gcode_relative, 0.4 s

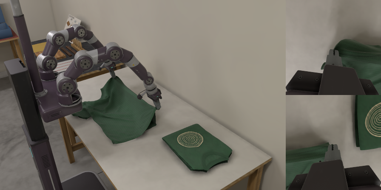R 565 -317 168, 27 -4 -96, -1 -100 4, 3. L 551 270 163, 26 3 -97, 0 -100 -3, 2. Base. Camera -288 -1581 1137, 44 75 -50, 84 -54 -6

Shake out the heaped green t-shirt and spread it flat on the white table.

T1 G91 G1 X-22.1 Y4.0 Z66.4 A-0.6 B-2.5 C0.2 S2.1
T2 G91 G1 X-16.9 Y2.1 Z65.1 A0.9 B-2.5 C0.2 S0.0
